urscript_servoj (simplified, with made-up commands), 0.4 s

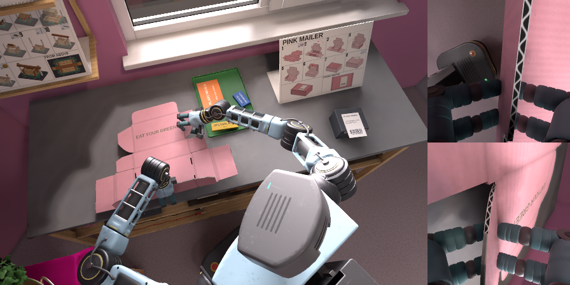R joints 41 29 -51 65 -100 39 135, 640 -118 843, 49 58 -64, 39 51 76, 0, tips 19 -9 108, 19 5 104, -19 4 103, -19 -10 103. L joints 67 33 -83 101 -107 92 43, 423 105 891, -9 4 -100, 91 -39 -10, 0, tips 19 10 107, 19 -3 106, -19 -5 105, -19 8 107. Torso joints 738. Base. Camera 95 146 1956, 33 -26 -91, -65 -76 -1
right: servoj([0.7223, 0.5074, -0.8821, 1.1350, -1.7376, 0.6743, 2.3636])
right: rq_move(255)
right: set_thumb([0.019, -0.009, 0.108])
right: set_index([0.019, 0.005, 0.104])
right: set_middle([-0.019, 0.004, 0.103])
right: set_ring([-0.019, -0.010, 0.103])
left: servoj([1.1621, 0.5833, -1.4445, 1.7645, -1.8615, 1.6102, 0.7576])
left: rq_move(255)
left: set_thumb([0.019, 0.010, 0.107])
left: set_index([0.019, -0.003, 0.106])
left: set_middle([-0.019, -0.005, 0.105])
left: set_ring([-0.019, 0.008, 0.107])
set_torso([0.738])
set_base([0.000, 0.000, 0.0000])

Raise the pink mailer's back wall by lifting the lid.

right: servoj([0.6110, 0.5315, -0.8127, 1.2063, -1.6323, 0.4437, 1.8202])
right: set_thumb([0.019, 0.002, 0.098])
right: set_index([0.019, -0.005, 0.097])
right: set_middle([-0.019, -0.004, 0.098])
right: set_ring([-0.019, -0.004, 0.100])
left: servoj([1.0717, 0.5796, -1.5025, 1.7149, -2.0422, 1.4048, 0.7474])
left: set_thumb([0.019, 0.003, 0.100])
left: set_index([0.019, 0.009, 0.095])
left: set_middle([-0.019, 0.008, 0.095])
left: set_ring([-0.019, -0.009, 0.090])
